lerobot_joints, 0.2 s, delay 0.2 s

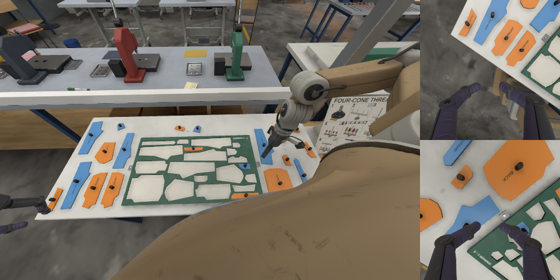R joints 90 75 -115 132 -70 -16 34, 226 -395 73, 0 1 -100, -34 94 1, 34, tips 0 -25 146, 0 25 146. L joints 122 55 -127 120 -72 10 -108, 330 363 184, 0 0 -100, 19 -98 0, 33, tips 0 25 146, 0 -25 147. Torso joints 568. Base. Head -28 56. Camera 79 -34 605, 49 -26 -83, -47 -88 0
{"right_j1.pos": 89.9, "right_j2.pos": 75.2, "right_j3.pos": -114.7, "right_j4.pos": 131.6, "right_j5.pos": -70.0, "right_j6.pos": -16.2, "right_j7.pos": 33.7, "right_grip.pos": 27, "right_thumb_x.pos": 0.0, "right_thumb_y.pos": -25.1, "right_thumb_z.pos": 145.5, "right_index_x.pos": 0.0, "right_index_y.pos": 25.1, "right_index_z.pos": 146.3, "left_j1.pos": 122.0, "left_j2.pos": 54.7, "left_j3.pos": -126.8, "left_j4.pos": 120.0, "left_j5.pos": -72.1, "left_j6.pos": 9.9, "left_j7.pos": -107.9, "left_grip.pos": 26, "left_thumb_x.pos": 0.0, "left_thumb_y.pos": 25.0, "left_thumb_z.pos": 145.6, "left_index_x.pos": 0.0, "left_index_y.pos": -24.9, "left_index_z.pos": 146.7, "t1.pos": 567.5, "forward.pos": 0.0, "left.pos": 0.0, "turn_left.pos": 0.0, "pan.pos": -27.9, "tilt.pos": 56.0}

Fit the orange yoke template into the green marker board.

{"right_j1.pos": 89.6, "right_j2.pos": 96.2, "right_j3.pos": -111.3, "right_j4.pos": 115.7, "right_j5.pos": -69.4, "right_j6.pos": -9.5, "right_j7.pos": -17.6, "right_grip.pos": 27, "right_thumb_x.pos": 0.0, "right_thumb_y.pos": -25.2, "right_thumb_z.pos": 145.5, "right_index_x.pos": 0.0, "right_index_y.pos": 25.4, "right_index_z.pos": 146.4, "left_j1.pos": 121.9, "left_j2.pos": 54.5, "left_j3.pos": -126.8, "left_j4.pos": 119.8, "left_j5.pos": -72.1, "left_j6.pos": 9.9, "left_j7.pos": -107.9, "left_grip.pos": 26, "left_thumb_x.pos": 0.0, "left_thumb_y.pos": 25.2, "left_thumb_z.pos": 145.7, "left_index_x.pos": 0.0, "left_index_y.pos": -25.3, "left_index_z.pos": 146.8, "t1.pos": 567.5, "forward.pos": 0.1, "left.pos": 0.0, "turn_left.pos": 0.0, "pan.pos": -27.8, "tilt.pos": 56.0}
